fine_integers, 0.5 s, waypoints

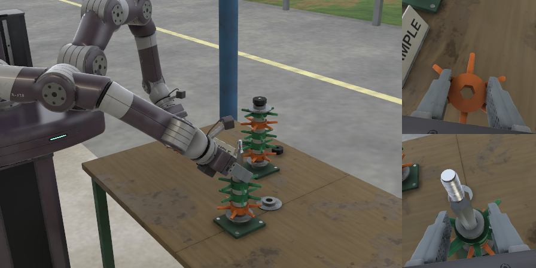R 419 432 157, 5 76 -65, 100 -6 0, 50. L 23 519 74, 66 9 -75, 12 -99 -1, 47. Base. Camera 1242 -243 731, -76 52 -40, 57 82 -2
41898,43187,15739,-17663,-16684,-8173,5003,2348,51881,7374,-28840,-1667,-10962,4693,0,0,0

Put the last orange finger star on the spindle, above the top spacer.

41678,31966,26001,-18316,-16245,-8356,5003,16745,48909,19698,-28955,-933,-11112,3698,10,0,2
